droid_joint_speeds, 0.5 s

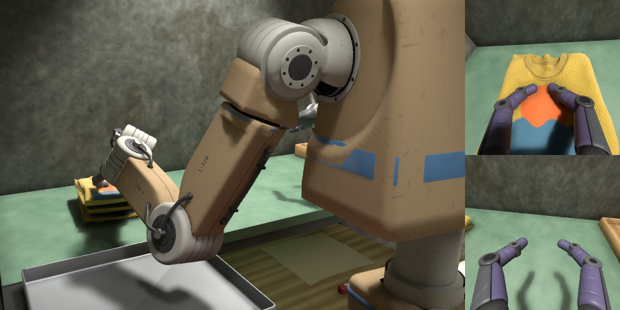R joints 59 14 -79 111 15 -84 148, 513 -16 969, 87 21 -44, 23 -97 0, 50, tips 0 -33 146, 0 33 146. L joints 13 20 18 102 -39 -55 127, 545 443 861, 82 10 -56, 13 -99 0, 16, tips 0 17 146, 0 -16 146. Torso joints 455. Base. Camera -462 561 1175, 89 -39 -24, -39 -92 1

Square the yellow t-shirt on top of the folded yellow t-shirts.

[0.00, 0.00, 0.00, 0.00, 0.00, 0.00, 0.00, 0.60, 0.000, 0.000, 0.000, 0.000, 0.000, 0.000, 0.01, 0.00, 0.02, 0.01, -0.04, -0.02, 0.02, 0.87, 0.000, -0.002, -0.001, 0.000, 0.000, 0.000, 0.000, 0.000, 0.000, 0.000]
